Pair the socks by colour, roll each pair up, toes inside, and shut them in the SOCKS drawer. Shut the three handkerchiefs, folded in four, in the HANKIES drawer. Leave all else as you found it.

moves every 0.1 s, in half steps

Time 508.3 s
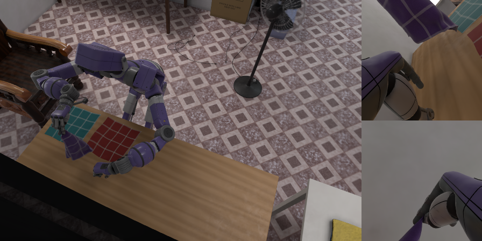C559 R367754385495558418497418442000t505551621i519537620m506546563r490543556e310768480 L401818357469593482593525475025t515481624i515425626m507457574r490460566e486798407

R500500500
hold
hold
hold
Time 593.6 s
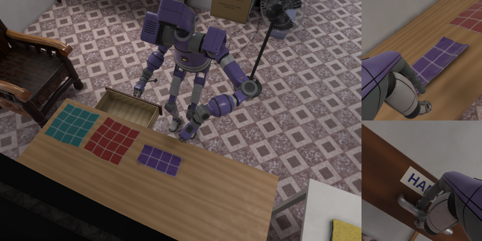C559 R428871523473574438472432432000t514540623i523553624m502551625r489543556e484805609 L513818414489599509564500577007t515469624i516438625m507456574r490460566e602766462

R505492502
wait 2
R505492502
R507492506
R509492511
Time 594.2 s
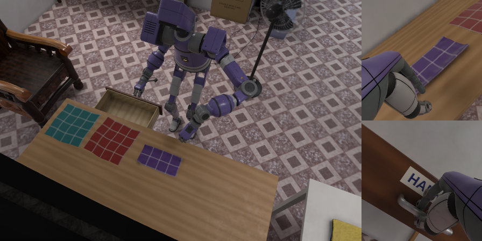C559 R429871524474574438472432432000t514540623i523553624m502551624r489543556e485805610 L513818414489599509564500577007t515469624i516438625m507456574r490460566e602766462

R509492511498500501500
R509494511
R509494511
R509492511
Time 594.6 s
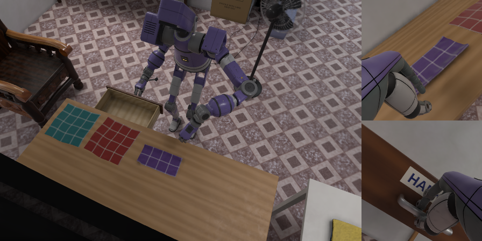C559 R430871526473573437472432432000t514540623i523553624m502551624r489543556e486804610 L513818414489599509564500577007t515469624i516438625m507456574r490460566e602766462

R509492511
R509494511
R509494511
R509492511
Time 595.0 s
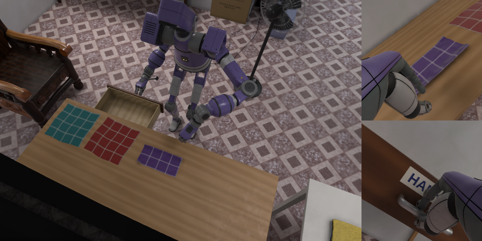C559 R431871528473573437472432432000t514540623i523553624m502551624r489543556e486803611 L513818414489599509564500577007t515469624i516438625m507456574r490460566e602766462

R509494511
R509494511
R510494513
R510494513
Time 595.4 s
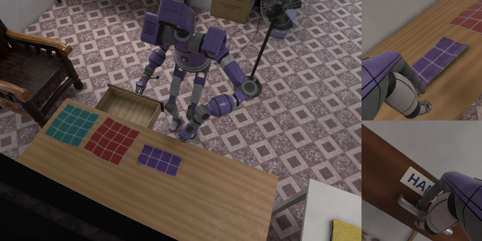C559 R432871531473573437472432432000t514540623i523553624m502551624r489543556e487802612 L513818414489599509564500577007t515469624i516438625m507456574r490460566e602766462

R510494513498498501500
R509494511
R509494511
R509494511
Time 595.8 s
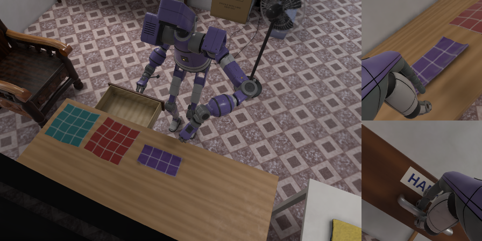C559 R432871533474573437473431433000t514540623i523553624m502551624r489543556e488801613 L513818414489599509564500577007t515469624i516438625m507456574r490460566e602766462

R509494511
R508494509
hold
hold
hold
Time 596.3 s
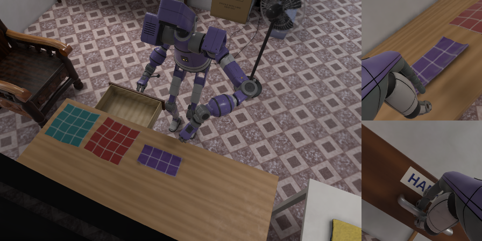C559 R433871534474573437473431433000t514540623i523553624m502551624r489543556e488800614 L513818414489599509564500577007t515469624i516438625m507456574r490460566e602766462

R500500500
hold
R503496501
hold
R500500500
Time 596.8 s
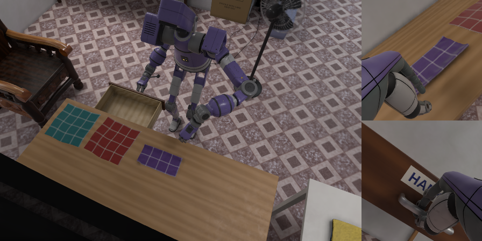C559 R433872534474573436473431433000t515542622i523552624m502549623r489543556e488801613 L513818414489599509564500577007t515469624i516438625m507456574r490460566e602766462

hold
hold
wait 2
Rt502511496i499496498m502496498
Rt500501500i500499500m500499500
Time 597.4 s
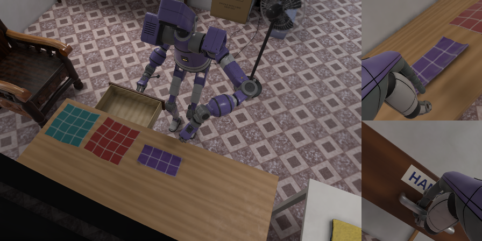C559 R433872534474572436473431433000t515543622i523552624m503548623r489543556e488801613 L513818414489599509564500577007t515469624i516438625m507456574r490460566e602766462

Rt500499500i500501500m499501500
Rt500499500i500502500m499502500
Rt500499499m499502499
Rt500498499i500503500m499503500
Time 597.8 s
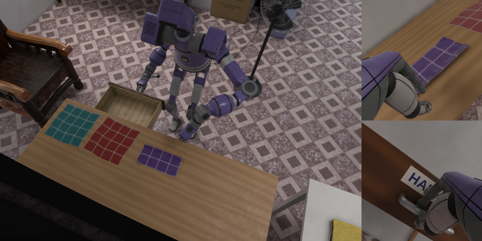C559 R433872534474572436473431433000t515540622i523554624m502551623r489543556e488801613 L513818414489599509564500577007t515469624i516438625m507456574r490460566e602766462

Rt500489501i500510501m499513501r500498505
Rt500483501i500513501m503520501r501497506
Rt500488501i500511501m503515501r501498508
Rt500495501m504506501
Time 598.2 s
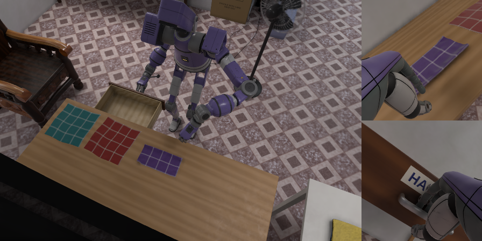C559 R433872534474573436473431433028t515525623i523567625m504568624r490540563e488801613 L513818414489599509564500577007t515469624i516438625m507456574r490460566e602766462

Rr500500504
hold
Rm502501501
hold
Ri500501500
hold
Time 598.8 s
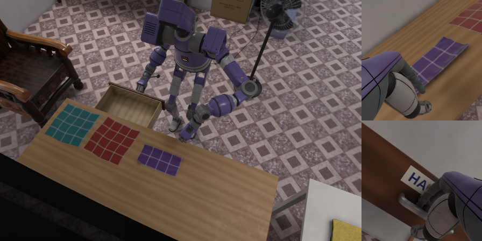C559 R433872534474572436473431433028t515525624i523569625m507569626r490540566e488801613 L513818414489599509564500577007t515469624i516438625m507456574r490460566e602766462

hold
R507486510
R513470520
R512460523502498499500m499500500e504462535
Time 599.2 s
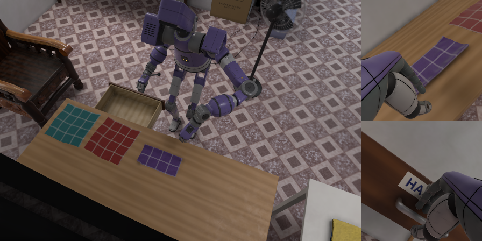C559 R435867537474573437473431433029t515525624i523569625m507569626r490540566e489798616 L513818414489599509564500577007t515469624i516438625m507456574r490460566e602766462

R507452521504494498500e486452548
R492440517507488497500
R478428514512482497500
R472428510511480495500
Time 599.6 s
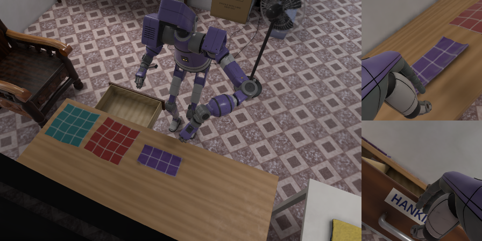C559 R432854541482578440479437425029t515525624i523569625m506569626r490540566e482785627 L513818414489599509564500577007t515469624i516438625m507456574r490460566e602766462

R472430510511478495500e422430545
R472436506514476496500
R474446500513476499500
R473450492513476501500
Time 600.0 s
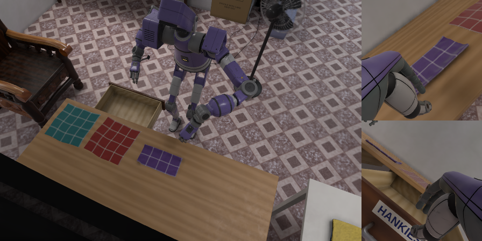C559 R427841542494584446492446417029t515525624i523569625m506569626r490540566e462769636 L513818414489599509564500577007t515469624i516438625m507456574r490460566e602766462

R470452487513476501500
R469454479513476501500
R469458474515474500500
R473462468515474500500e403444468
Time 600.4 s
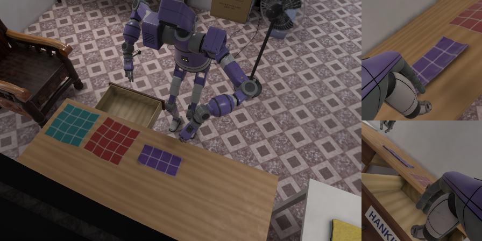C559 R421831537504590456509456411029t515525624i523569625m506569626r490540566e439754633 L513818414489599509564500577007t515469624i516438625m507456574r490460566e602766462

R478468466513476501500e421458465
R482470464511476506500e439476465
R484470459510474509500e451492469
R484472454511476510500e452496466
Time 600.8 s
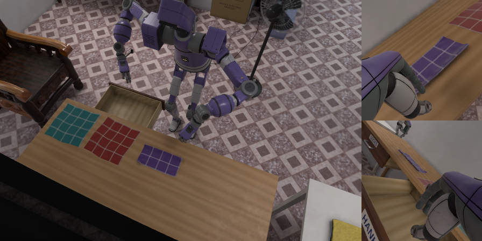C559 R417825529507594465528465411029t515525624i523569625m506569626r490540566e424748626 L513818414489599509564500577007t515469624i516438625m507456574r490460566e602766462

R484476453511478510500e450498461
R486478447511476510500e445496454
R489480444511476510500e444500446
R491482445511478510500e448502446
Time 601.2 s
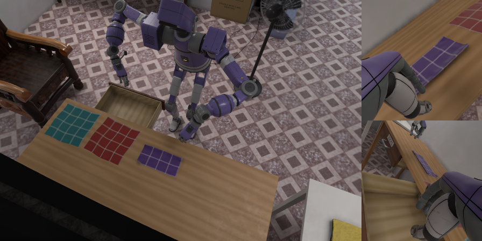C559 R414820517505597475546476415029t515525624i523569625m506569626r490540566e412748615 L513818414489599509564500577007t515469624i516438625m507456574r490460566e602766462

R491486449510480509500e454506446
R492490458507486506500e463506455
R497494469504490505500e477504467
R499496483503494503500e488502481
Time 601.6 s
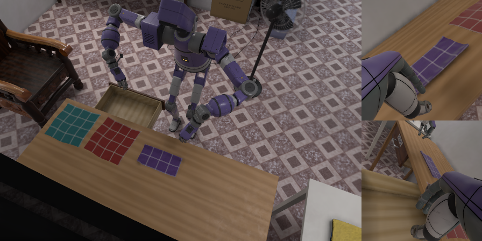C559 R413818509503598481556482419029t515525624i523569625m506569626r490540566e404749605 L513818414489599509564500577007t515469624i516438625m507456574r490460566e602766462

hold
hold
hold
Rt500498500i500502501m500499499
Rt500491502i499511503m499491494
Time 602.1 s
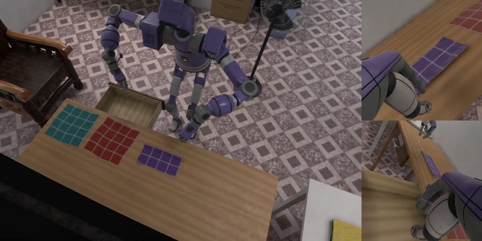C559 R413818509503598481556483419029t515525624i523570625m506569625r490540566e404749604 L513818414489599509564500577007t515469624i516438625m507456574r490460566e602766462

Rt500478502i496524502m499478477
Rt501470499i496530498m500477462
Rt500473497i494524496m501488462
Rt500483497i495512497m501497474
